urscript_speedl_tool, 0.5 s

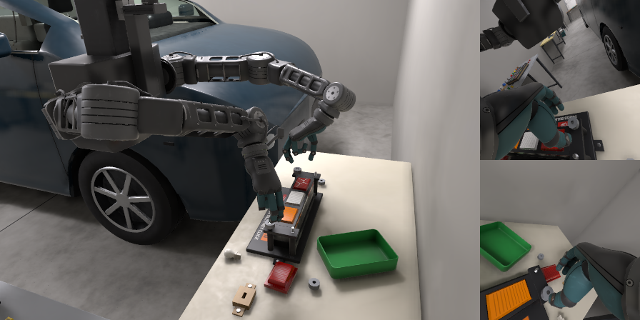R 49 512 722, 2 100 -1, 24 -1 -97, 47, tips 15 16 125, 24 78 126, 6 78 125, -10 40 66. L 166 510 1002, -1 100 0, 100 1 4, 48, tips 15 -16 125, 24 -78 126, 6 -78 125, -10 -40 66. Base. Camera 1517, -3 45 89, 100 6 0

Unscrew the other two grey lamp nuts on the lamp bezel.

speedl(in_tool([-0.017, -0.032, 0.006, 0.01, 0.00, 0.51]), a=5) # right
rq_move(131) # right
set_thumb([0.000, 0.000, 0.000]) # right
set_index([0.000, 0.000, 0.000]) # right
set_middle([0.000, 0.000, 0.000]) # right
set_ring([0.000, 0.000, 0.000]) # right
speedl(in_tool([-0.006, -0.007, 0.006, 0.01, -0.01, 0.09]), a=5) # left
rq_move(128) # left
set_thumb([0.000, 0.000, 0.000]) # left
set_index([0.000, 0.000, 0.000]) # left
set_middle([0.000, 0.000, 0.000]) # left
set_ring([0.000, 0.000, 0.000]) # left
set_base([0.000, 0.000, 0.000])
